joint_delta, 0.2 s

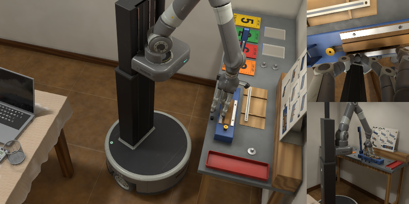R joints -43 24 -32 133 17 34 60, 433 88 89, 0 0 -100, 19 -98 0, 12, tips 0 -19 175, 30 101 174, 0 16 178, -30 101 174. Torso joints 784. Base. Camera 921 -1196 1495, -40 54 -74, 79 61 2

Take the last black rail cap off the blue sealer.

R499497498500497503501489t500520491i500498501m500467482r500498501
